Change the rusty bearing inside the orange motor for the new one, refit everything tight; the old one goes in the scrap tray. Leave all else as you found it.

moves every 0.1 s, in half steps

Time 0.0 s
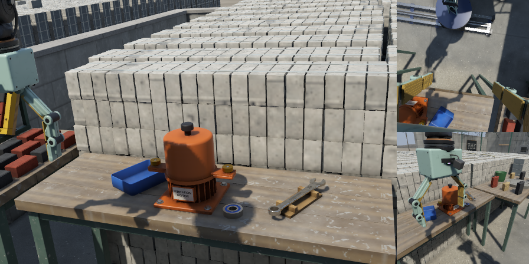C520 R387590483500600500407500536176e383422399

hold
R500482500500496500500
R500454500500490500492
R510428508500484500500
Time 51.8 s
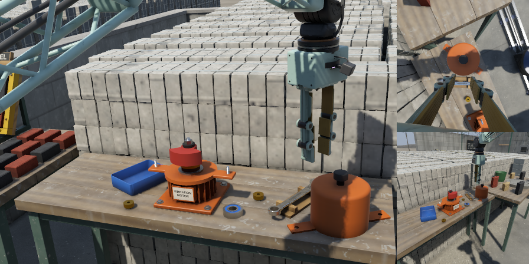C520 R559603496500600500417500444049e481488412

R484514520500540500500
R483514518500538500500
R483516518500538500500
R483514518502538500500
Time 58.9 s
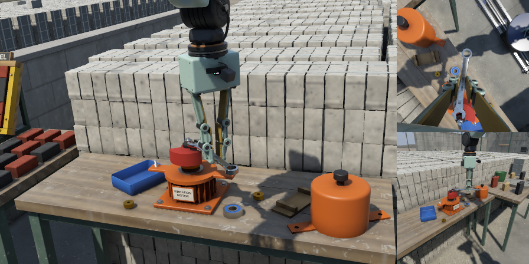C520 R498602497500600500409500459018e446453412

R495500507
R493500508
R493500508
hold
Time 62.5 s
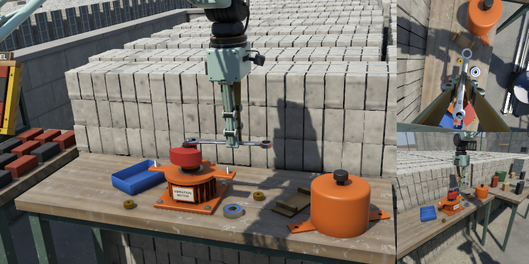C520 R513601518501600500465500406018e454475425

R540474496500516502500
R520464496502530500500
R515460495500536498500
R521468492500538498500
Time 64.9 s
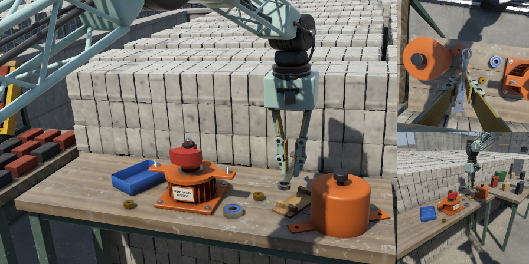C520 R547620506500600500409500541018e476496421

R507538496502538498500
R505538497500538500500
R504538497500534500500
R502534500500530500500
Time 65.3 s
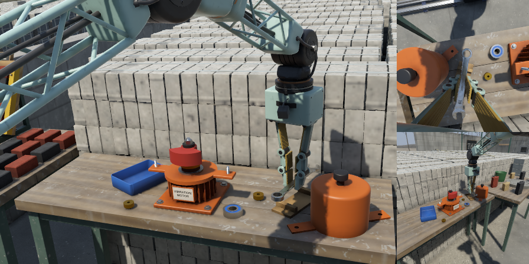C520 R548629506500600500424500565018e478501422

R500520500502522500500
R500510500502512500500
hold
hold
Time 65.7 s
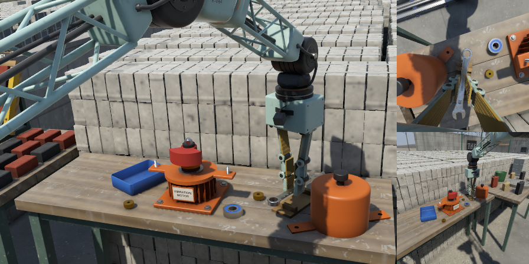C520 R548632506500600500432500573018e478502422

R500512500
R500526500
R500534500
R500528500500502500522
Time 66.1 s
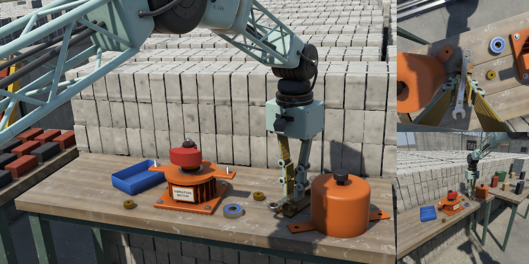C520 R548637506500600500431500573018e479505423

hold
R500504500
hold
hold
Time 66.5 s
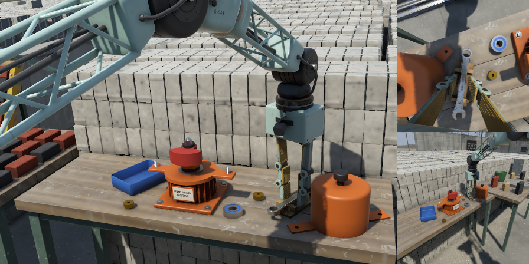C520 R548638506500600500432500573040e479506423

hold
hold
hold
R500470500
R498438502
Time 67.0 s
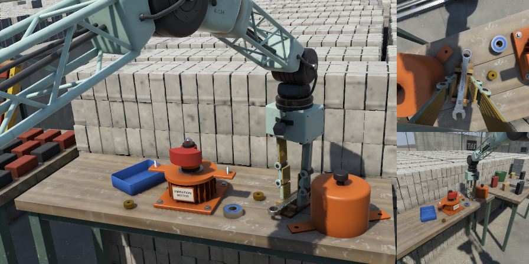C520 R548637506500600500432500573040e479505423

R487408505
R473406510
R454412516
R439420521
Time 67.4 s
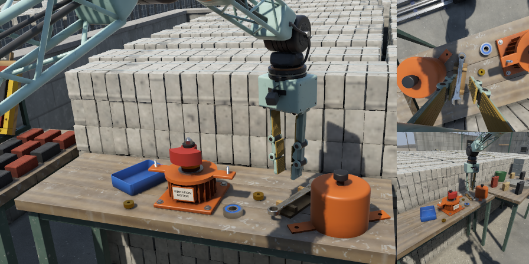C520 R543617508500600501432499573040e473491421

R424436526
R416444530
R412452531
R410452531
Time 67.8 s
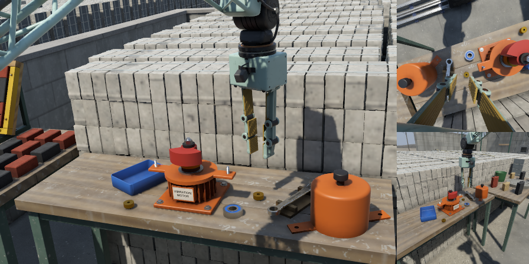C520 R525605514501600501432500573040e462479422

R410450531
R412452531
R412452529
R412450531
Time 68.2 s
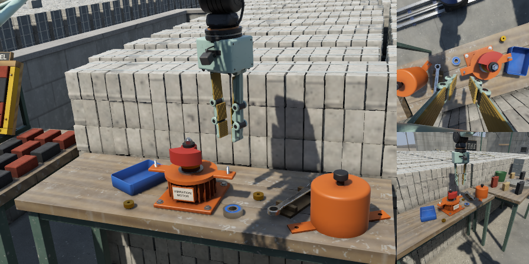C520 R506595520501600501432500573040e449469423

R412452531
R414456530
R420472527
R432490525
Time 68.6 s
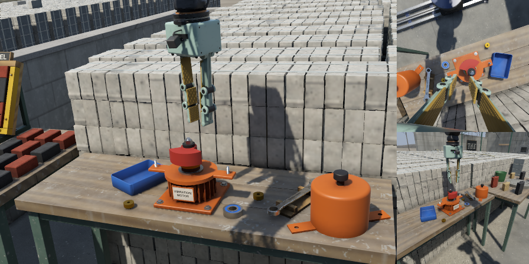C520 R488586526501600500432500573040e438463425

R453522518
R475540507
R492536502
R498516500
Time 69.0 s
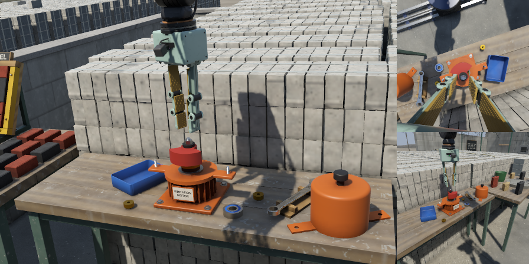C520 R481592528500600500432500573040e435465428

R500502500
hold
hold
hold
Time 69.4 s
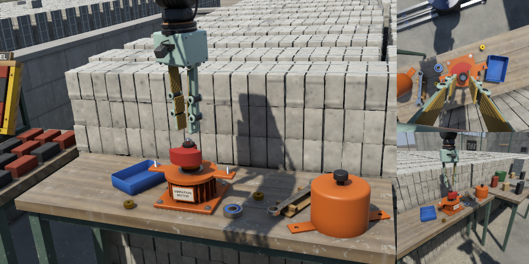C520 R481592528500600500432500573040e436465428

R498520502500500500489
R498538502500500500486
R500546500
R497536496
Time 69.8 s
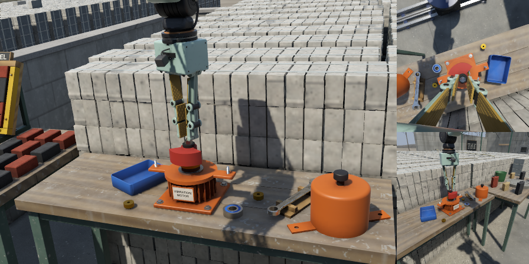C520 R481599528500600500432500573026e436468429

R483518489
R474508483
R489498498
R515500523
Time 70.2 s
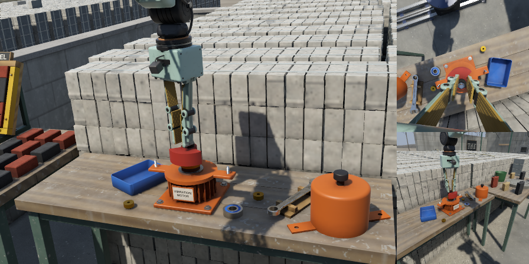C520 R477601526500600500432500573026e435466428

R533502538
R534502534
R530502516502498500500
R517502494
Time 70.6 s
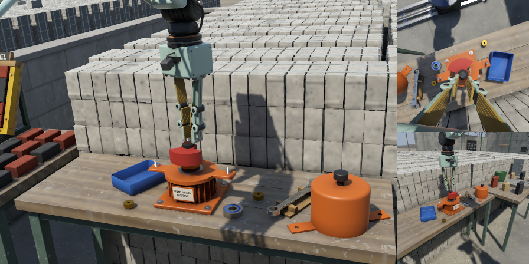C520 R484601532500600499432501573026e438474432

R497500478
R478500472
R466498464
R464498467
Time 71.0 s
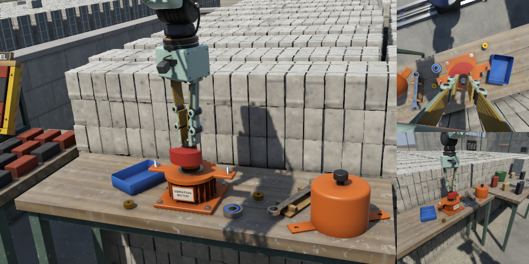C520 R481601527500600501432499573026e436467429

R472498485
R483500506
R505500523
R525500530
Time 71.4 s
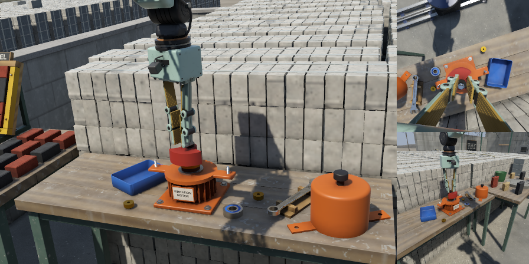C520 R478601526501600500432501573027e434466429

R534500536
R533502532
R528502515
R520502496
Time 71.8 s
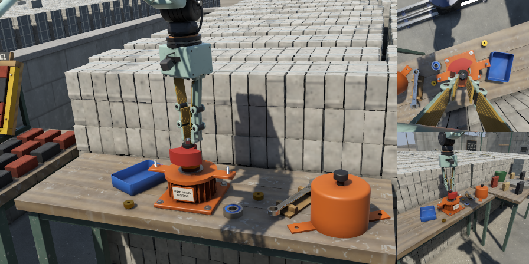C520 R484601532500600499432501573026e438474432

R497500476
R475500470
R466498464
R466498466
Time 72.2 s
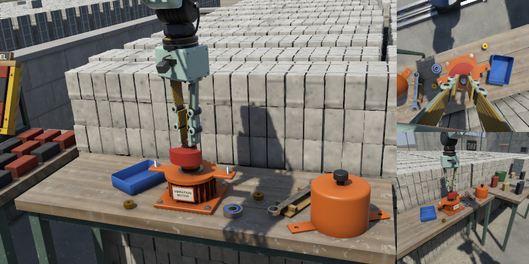C520 R481601527500600501432500573027e436467429

R472498485
R482498504
R505500523
R523502530
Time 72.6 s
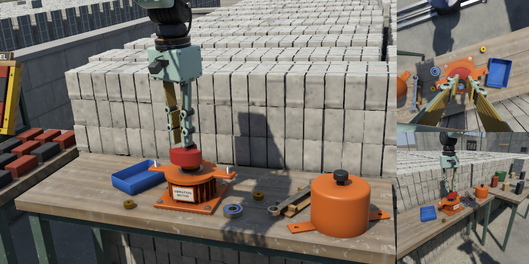C520 R478601526501600500432500573026e434466429

R536502535
R536502533
R528502515
R518502496
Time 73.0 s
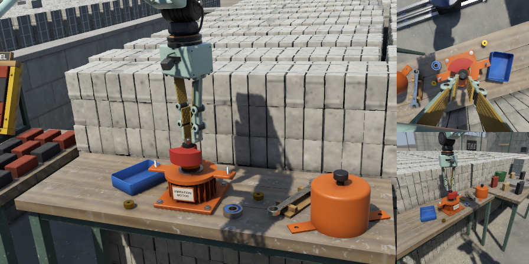C520 R484601532500600499432501573026e438474432

R495500477
R477500470
R466500462
R466500466
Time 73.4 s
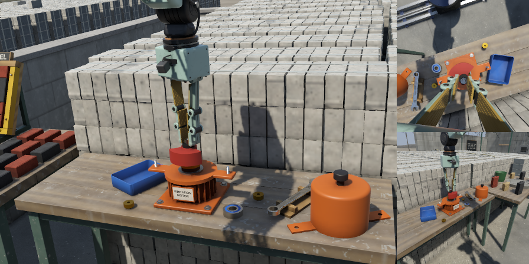C520 R481601527500600501432499573026e436467429

R472498483
R483498506
R503500524
R525502530
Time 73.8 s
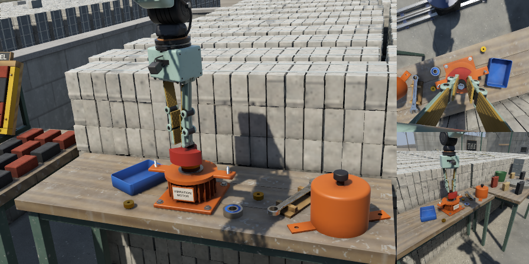C520 R478601526501600500432501573027e434466429

R538502533
R541502528
R526502515
hold
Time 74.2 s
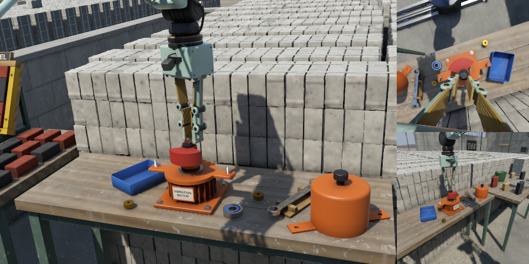C520 R485601532500600499432500573026e439474432

R500500500
hold
hold
hold
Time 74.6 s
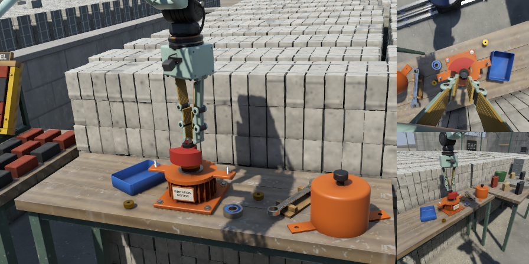C520 R485601532500600500432500573026e438474432

R504498497
R504500491
R492500481
R474500473
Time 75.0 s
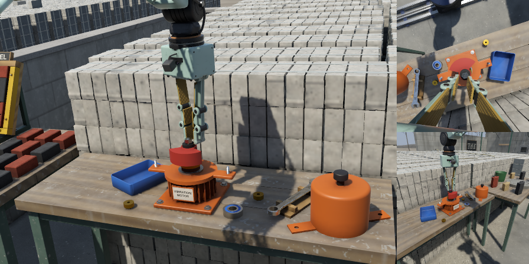C520 R484601530500600500432500573026e438471431

R466498464
R466498466
R472498485
R482500504
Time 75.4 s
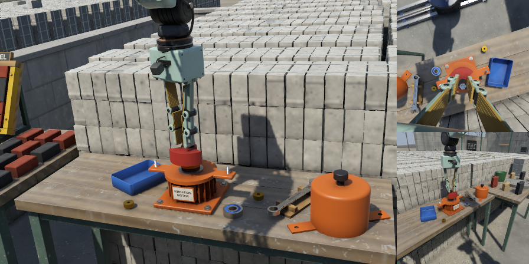C520 R478601525500600501432500573026e434464427

R503502524
R523502530
R534502534
R534502534
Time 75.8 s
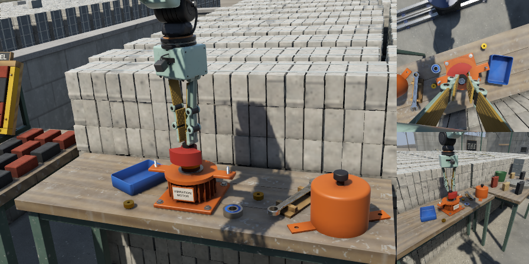C520 R481601530500600499432501573027e436471431

R530502514
R518502496
R497500476
R477500470
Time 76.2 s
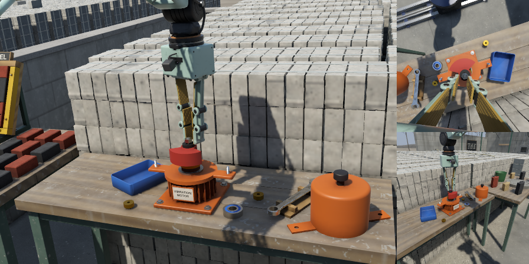C520 R484601530500600500432500573027e438472431

R466498466
R466498466
R472498485
R480500504
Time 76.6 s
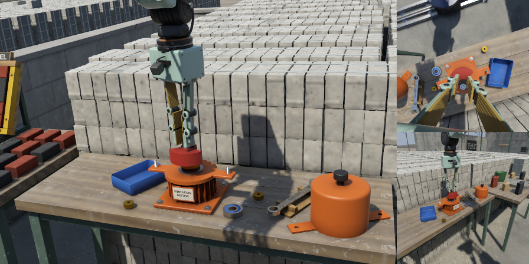C520 R478601524500600501432500573026e434464427

R503500524
R525500532
R536502537
R536502533
